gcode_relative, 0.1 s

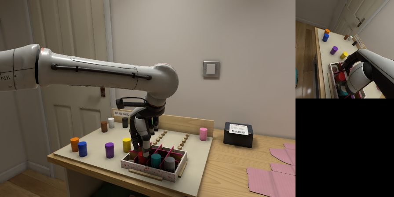R 494 -193 95, 1 -1 -100, 70 72 0, 49, tips 21 31 176, 33 101 178, 9 100 178, -14 58 90, -31 56 81. Base. Camera -26 -471 410, 88 42 -22, 43 -90 -2

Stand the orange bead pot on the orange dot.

G91 G1 X0.1 Y19.8 Z3.8 A0.3 B0.2 C3.5 S47.3
M100 (ring) 0.0 0.3 1.9
M100 (little) 0.6 -0.1 1.0
